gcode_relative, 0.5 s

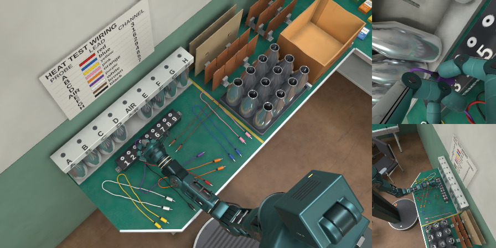R 658 -23 100, 87 -8 -49, -49 6 -87, 22, tips 0 30 106, 13 8 135, -11 6 136. Base. Camera 190 252 1505, 24 -30 -92, -77 -64 1

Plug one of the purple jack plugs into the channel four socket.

G91 G1 X27.1 Y-15.7 Z-16.0 A1.0 B-1.8 C-1.3 S7.1
